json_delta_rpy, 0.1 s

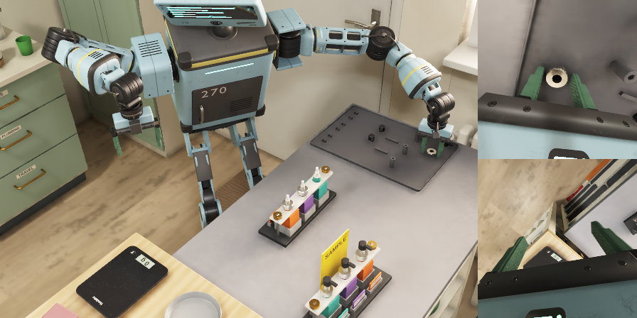R 403 -362 324, 0 0 -100, 0 100 0, 110. L 427 670 18, 0 0 -100, -75 -66 0, 46. Base. Camera 1808 -424 1362, -75 20 -63, 30 95 -6

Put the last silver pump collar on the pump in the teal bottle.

{"left": {"grip": 0.05}}
